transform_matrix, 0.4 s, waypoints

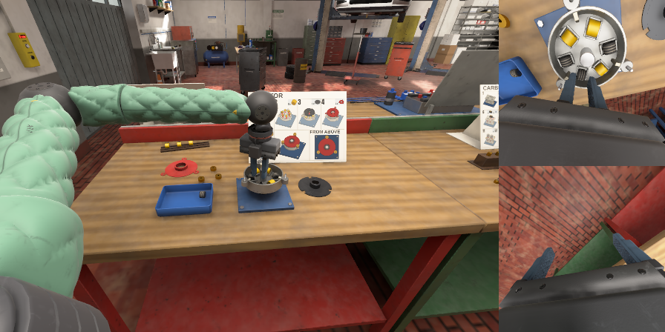R 661 -560 223, 0 0 -100, 0 100 0, 110. L 646 313 112, 0 0 -100, 10 -100 0, 23. Head 31 32. Camera 137 44 504, 72 43 -54, 51 -86 0
right matrix: -1.000 0.000 -0.003 0.661 0.000 1.000 0.001 -0.560 0.003 0.001 -1.000 0.223; gripper: 0.110
left matrix: 0.995 0.099 -0.002 0.646 0.099 -0.995 0.004 0.313 -0.001 -0.004 -1.000 0.112; gripper: 0.023
head: 0.536 0.560

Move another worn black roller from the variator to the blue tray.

right matrix: -1.000 0.000 -0.002 0.660 0.000 1.000 0.000 -0.560 0.002 0.000 -1.000 0.223
left matrix: 0.995 0.100 -0.001 0.646 0.100 -0.995 0.000 0.313 -0.001 0.000 -1.000 0.085
head: 0.535 0.560
